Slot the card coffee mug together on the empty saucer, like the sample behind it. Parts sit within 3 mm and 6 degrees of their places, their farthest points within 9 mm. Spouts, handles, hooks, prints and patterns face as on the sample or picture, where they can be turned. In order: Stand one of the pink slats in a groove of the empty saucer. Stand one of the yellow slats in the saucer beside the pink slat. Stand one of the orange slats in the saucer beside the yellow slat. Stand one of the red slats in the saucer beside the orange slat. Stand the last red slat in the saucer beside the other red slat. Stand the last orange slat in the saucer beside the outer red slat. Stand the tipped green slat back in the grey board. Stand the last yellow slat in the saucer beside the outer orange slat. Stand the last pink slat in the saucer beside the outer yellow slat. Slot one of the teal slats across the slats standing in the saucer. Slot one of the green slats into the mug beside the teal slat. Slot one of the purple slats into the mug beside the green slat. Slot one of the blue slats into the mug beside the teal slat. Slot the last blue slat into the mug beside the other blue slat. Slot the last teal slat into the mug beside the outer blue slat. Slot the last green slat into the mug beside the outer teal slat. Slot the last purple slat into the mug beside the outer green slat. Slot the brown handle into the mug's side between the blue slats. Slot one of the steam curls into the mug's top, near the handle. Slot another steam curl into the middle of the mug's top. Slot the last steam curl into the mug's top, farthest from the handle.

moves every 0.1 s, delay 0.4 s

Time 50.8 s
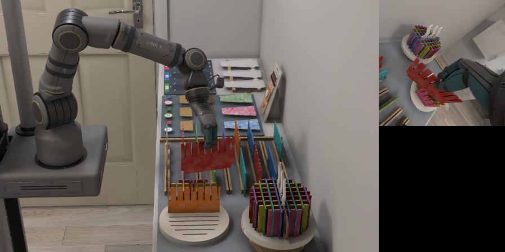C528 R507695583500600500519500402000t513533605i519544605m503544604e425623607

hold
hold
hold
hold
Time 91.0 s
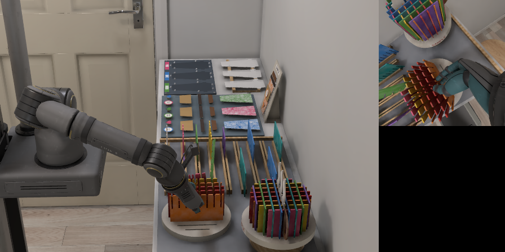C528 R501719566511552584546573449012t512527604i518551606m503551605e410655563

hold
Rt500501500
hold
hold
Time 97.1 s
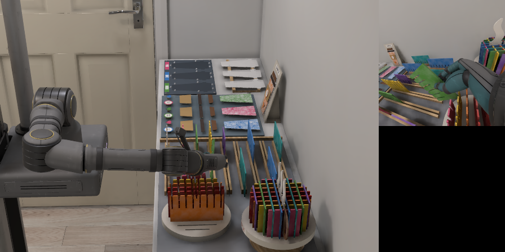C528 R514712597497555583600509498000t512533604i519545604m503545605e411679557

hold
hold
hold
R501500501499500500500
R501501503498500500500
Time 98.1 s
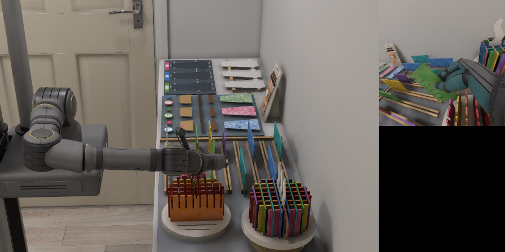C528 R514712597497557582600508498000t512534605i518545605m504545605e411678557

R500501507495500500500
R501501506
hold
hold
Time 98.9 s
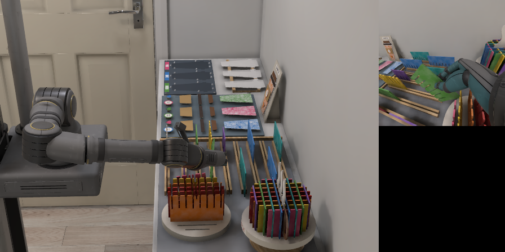C528 R514713600497563577600508498000t512533605i518545605m504545605e412674558

R500499501
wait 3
R499499501500499499500
R498499501500498497500e498508499
R497499501500496495500e495514498
R496500500500495493500
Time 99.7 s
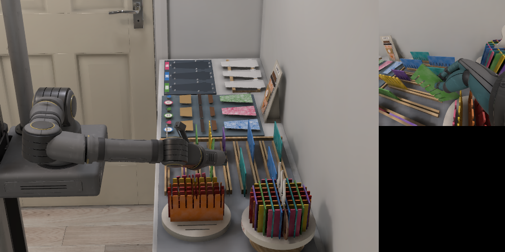C528 R514713600497563577600508498000t512533605i518545605m504545605e411674558

R496500500500495492500
R496500500500495492500
hold
hold
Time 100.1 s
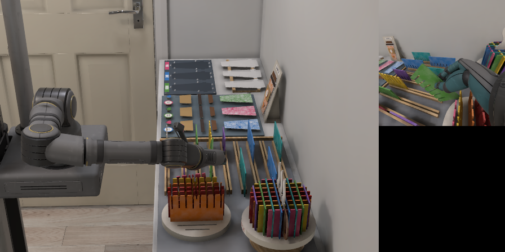C528 R513713600497563577600503502000t512533605i518545605m504545605e410677557

hold
hold
hold
R500499501
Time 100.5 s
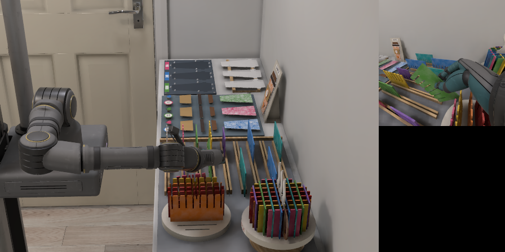C528 R512713600498564577600497505000t512533605i518545605m504545605e409681557

hold
R500497502
R500496502
R500496503
R500496503
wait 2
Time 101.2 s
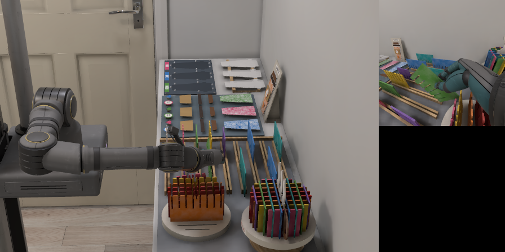C528 R512712600498564577600497506000t512533605i518545605m504545605e409680557

hold
hold
R501499502
R501500505
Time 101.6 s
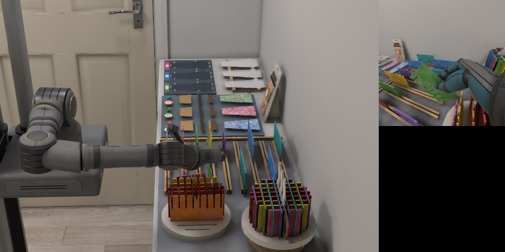C528 R512711601498564577600497506000t512533605i518545605m504545605e409680557

R502500508
R502500511
R502500512
R502500512
hold
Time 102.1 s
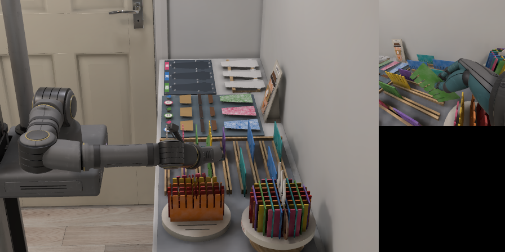C528 R512711602498563577600497505000t512533605i518545605m504545605e409679557

R501500505
hold
hold
hold
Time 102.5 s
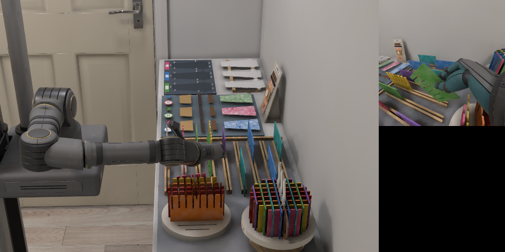C528 R512711606498564577600497506000t512533605i518545605m504545605e410678557

R501500502497500500500
R501502504493500500500
R502503507487501499500
R502504509482501499500
R502505511479501499500
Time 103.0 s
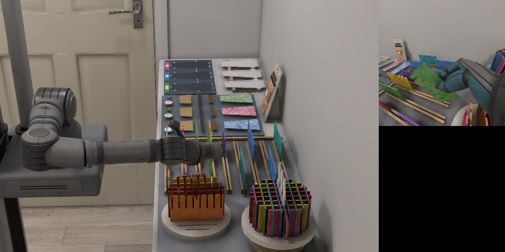C528 R512711606498564577600497506000t512533605i518545605m504545605e410678557

R502505512478501499500
R503506512477501499500
R503506512477501499500
R503507512477501499500e517445531
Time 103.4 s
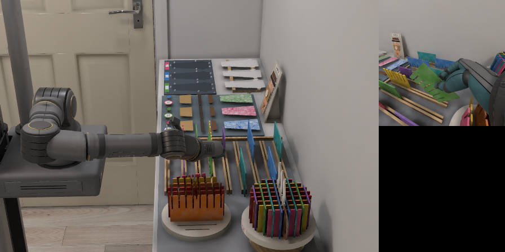C528 R513713608499576565600497505000t512533605i518545605m504545605e412668559

R503507512477501499500e518444539
R503507512477502499500e520444548
R503507513477501499500e522445558
R502507513478501499500e522448566
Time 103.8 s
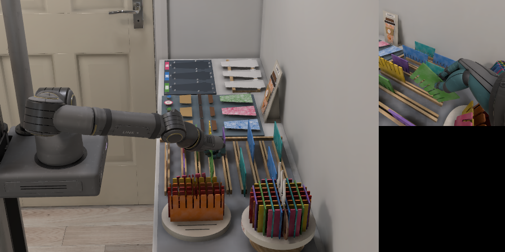C528 R514716611500589545600497505000t512533605i518545605m504545605e416652566

R502506511479501499500e520455570
R502504509482501499500e516466563
R503501506486501499500
R502499504
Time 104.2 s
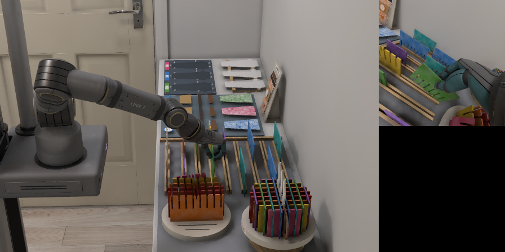C528 R514718614502597525600497504000t512533605i518545605m504545605e423635582

hold
hold
hold
hold
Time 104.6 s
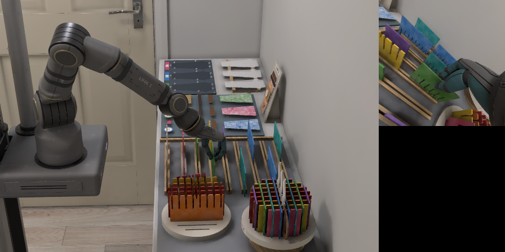C528 R515720617503600506600497504000t512533605i518545605m504545605e427626599

hold
hold
R500500499
R501500498
hold
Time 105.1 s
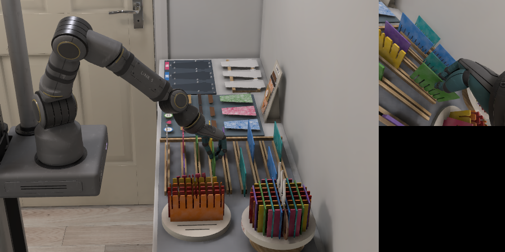C528 R515720617503600504600497504000t512533605i518545605m504545605e427625600

R501500499
hold
R500500500
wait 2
R500501500499500500500
R500504501498500500500
R500506502497500500500
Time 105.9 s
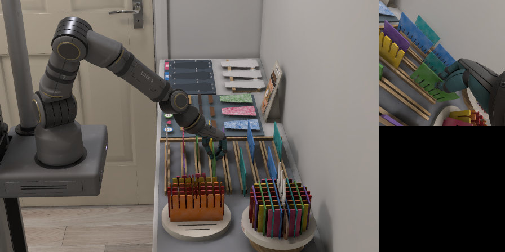C528 R515720616503600504600497504000t512533605i518545605m504545605e427626599

R500506502
R500507501
R501507500
R501507500
R501507499
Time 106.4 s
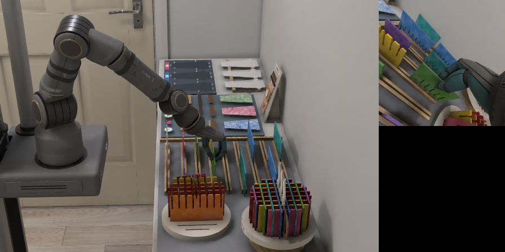C528 R515722617503600501600497504000t512533605i518545605m504545605e428625603

R500508499t499502499i500498499m500499498
R500499499t499503498m500498497
Rt500504498i499496498m500498497
R500496499t501507497i499496497m500497497
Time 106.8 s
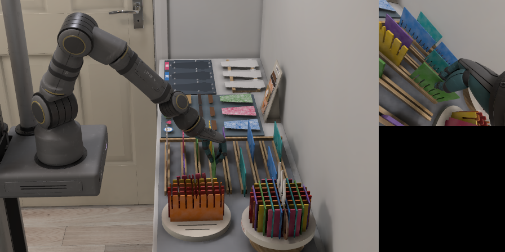C528 R515723617503600501600497504000t512534604i518545605m504545605e430625605

R500498500t501509497i499495497m500496498
Rt502511497m500495500
hold
hold
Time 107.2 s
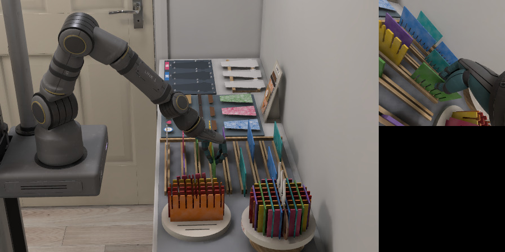C528 R515723617503600501600497504000t512533604i517544604m503544602e430625605

R500500499500500502500
R500500499500500504500
R501500499500500505500
R501500500500500505500
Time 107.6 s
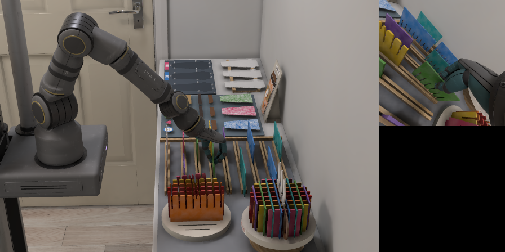C528 R515723617503600501600497504000t512533604i517545604m503544604e430625605

hold
hold
R500500500500500501500
hold
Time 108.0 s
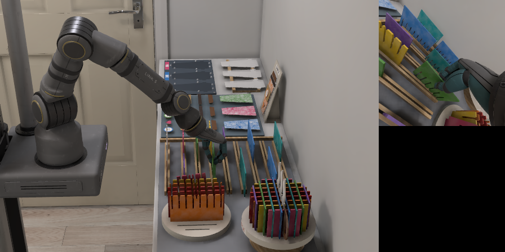C528 R515723617498600501600501504000t512533605i517545604m503543604e430627600

hold
hold
hold
hold
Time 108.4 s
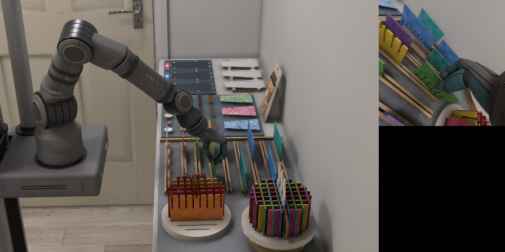C528 R515723617497600501600503504000t512533605i517545604m503543604e430627599

R500500501
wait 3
R501498500500498501500
R501497501500497502500
R501497501500496503500
R500498501500495504500
R500498501500494504500
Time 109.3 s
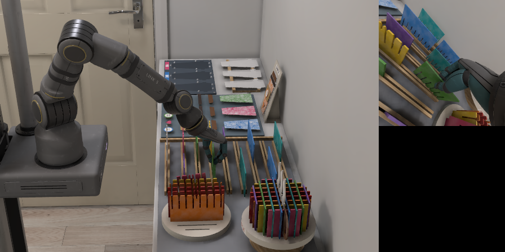C528 R515723617497600501600503504000t512533605i517545604m503543604e430627599

R500499501500495504500
hold
R500499500501498501500
hold
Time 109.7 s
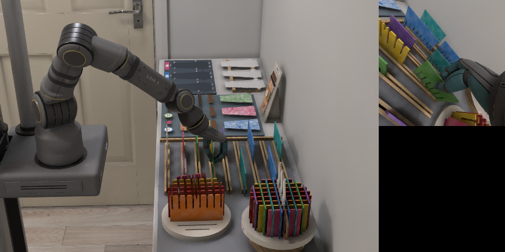C528 R515722618493600500599507509000t512533605i517545604m503543604e430629594

R500500500
hold
hold
hold
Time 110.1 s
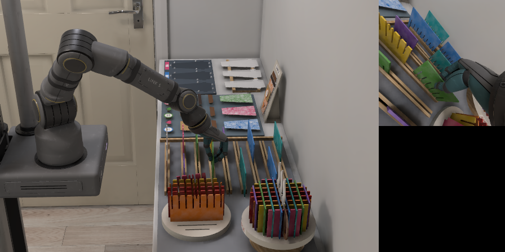C528 R515722618491600500599509512000t512533605i517545604m503543604e431631592

hold
R501500500500498500500
R502500500499497499500
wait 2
R501500500500499500500
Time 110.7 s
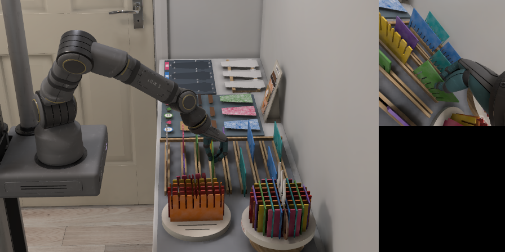C528 R515722618491600501599509513000t512533605i517545604m503543604e431631591

hold
hold
hold
R500502499
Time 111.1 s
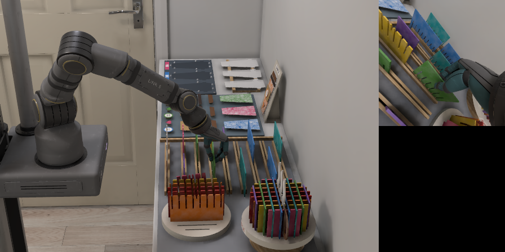C528 R515722618492600500598508515000t512533605i517545604m503543604e431631591

R500504499
hold
R500503500
hold
hold
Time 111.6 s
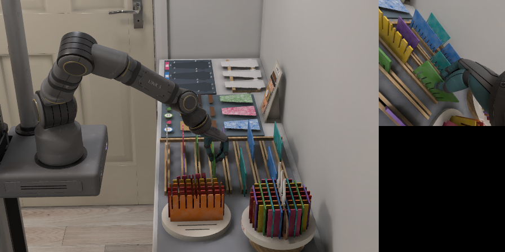C528 R515723618492600500598508515000t512533605i517545604m503543604e431632591

hold
R500503500
R500506500
R500507500499500500500
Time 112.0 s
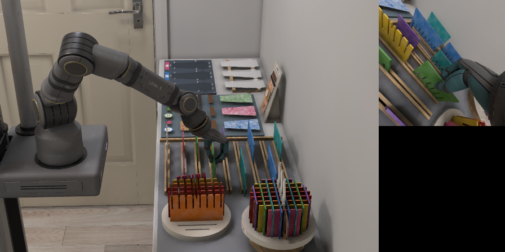C528 R515724618492600500598508515000t512533605i517545604m503543604e432632591

R500506500498500500500
R500505501497500500500
R500505501496500499500
R500505501496500499500
R500504501496500499500
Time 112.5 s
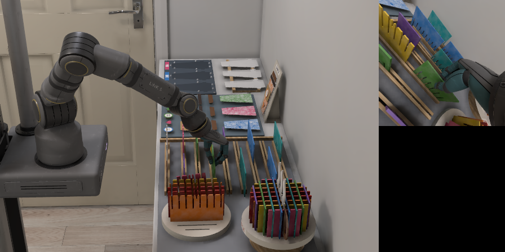C528 R515726618492600499598509515000t512533605i517545604m503543604e433632592

hold
hold
hold
hold
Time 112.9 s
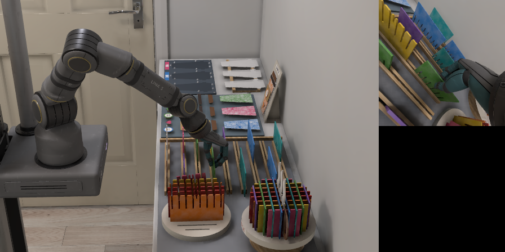C528 R515727618492600496599508515000t512533605i517545604m503543604e434631595

Rt500502499i500499500m500500499
Rt500501500m500500499
Rt500499500i500501500m500501500
R500501500t500499500
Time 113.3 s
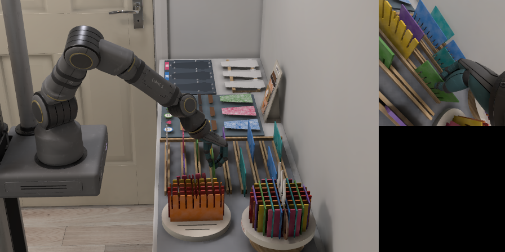C528 R515727618493600494599508515000t512533605i517545604m503543604e434630597

Rt500499500i500502500m500502501
Rt500498500i500503500m500503500
Rt500495499i500506500m500507500
Rt500495500i500506501
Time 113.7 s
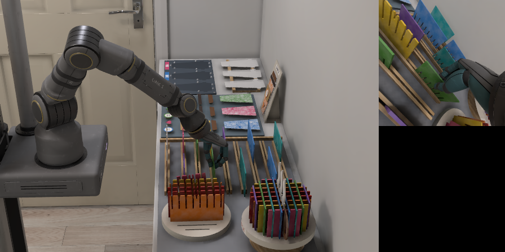C528 R515728618493600494599508515002t512531605i517546604m503545604e434630597

Rm500505501
Ri501501501m500503501
Rt501499500
hold
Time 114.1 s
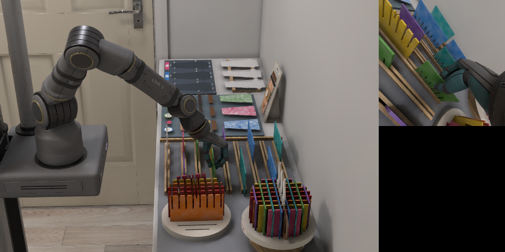C528 R515728618493600494599508515011t512527604i517551604m503550604e434630597

Ri500501500
Ri500501500
R501498499
R501496499
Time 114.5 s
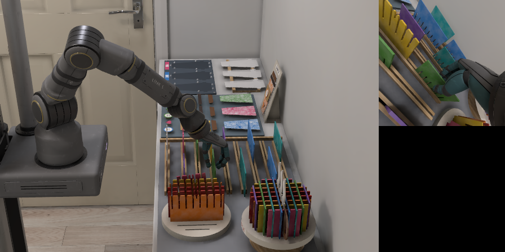C528 R515728618493600494599508515014t512526605i518552605m503553605e434630597

R500493499
R500494500
hold
R500498500
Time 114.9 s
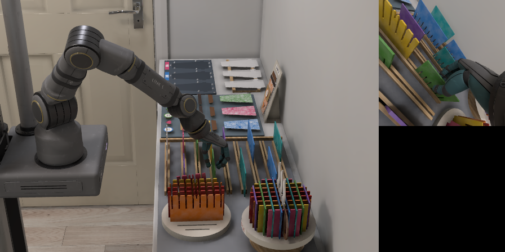C528 R515728618493600494599508515015t513525605i518553605m503553605e434630597

hold
hold
hold
R500489500t500503500i500497500m500497500
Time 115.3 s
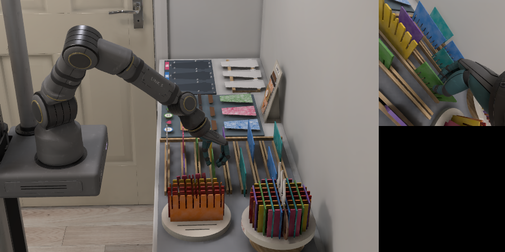C528 R515726618493600494599508515015t513525605i518553605m503553605e433630596

R500477500t500504499i500498499m500499499e488497493
R500464498500503500500t501513496i499492497m500496498
R499459496500506500500t500502500i500498500m500499500
R497466492500513500500t501509497i500494498m500497499
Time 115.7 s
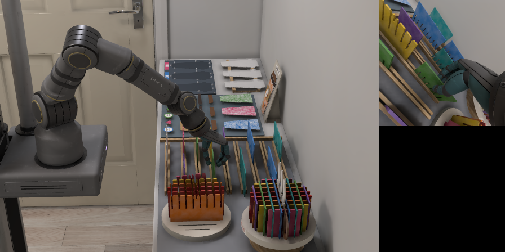C528 R515725618492600494599508515014t513526605i518553605m503553605e433630596

R495477489500519499500t502516493i500490496m501494498
R494488486500523499500t499496501i500502501m500501501
R494493485500525498500t499495502i500503502m500502501
R494494484499526498500t499492503i500504502m500502502
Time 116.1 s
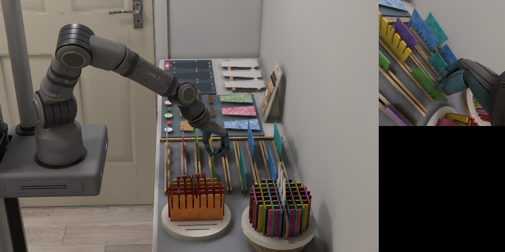C528 R515714617493600494599508509003t513533603i518548604m503550604e427627596

R493495484499527498500t500501500i499500500m500499500
R493495484499527499500t501511496i499493497m500496498
R493495484499527499500t500498501i500500501m500500501
R493495484500526498500i501502501m500501501
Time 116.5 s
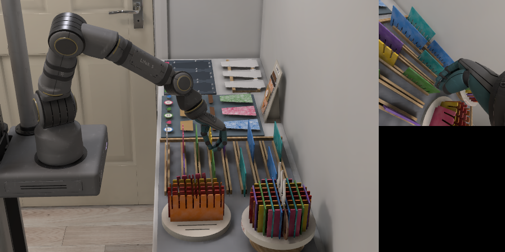C528 R513711613493600496598507483004t513532603i518549605m503549605e423622605

R493495484500526498500
R493495484499526498500i500501500
R494496484499527499500
R494498484499527499500
